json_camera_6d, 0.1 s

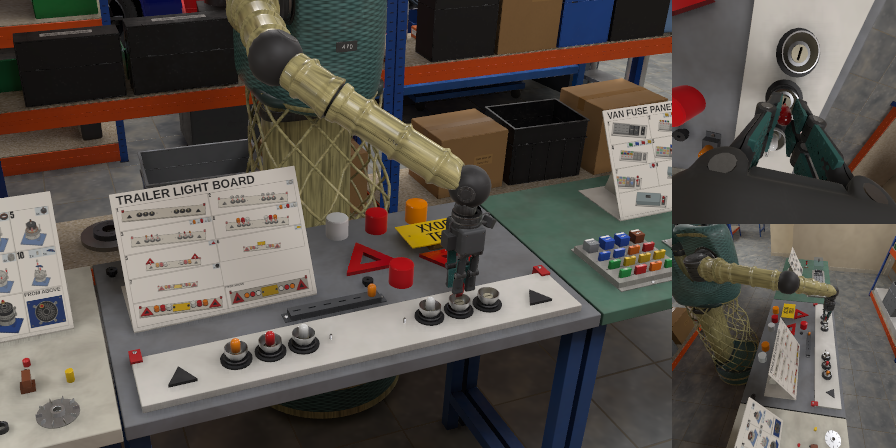R 271 125 1751, 0 87 49, 35 46 -82, 16. Base. Camera 1058, 1 -87 -49
{"arm": {"position": [0.271, 0.125, 1.751], "rotation": [0.938, -0.166, 0.304, 0.347, 0.456, -0.819], "gripper": 0.016}, "base": [0.000, 0.000, 0.000]}

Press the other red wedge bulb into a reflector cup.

{"arm": {"position": [0.273, 0.129, 1.754], "rotation": [0.938, -0.166, 0.305, 0.347, 0.456, -0.820], "gripper": 0.008}, "base": [0.000, 0.000, 0.000]}
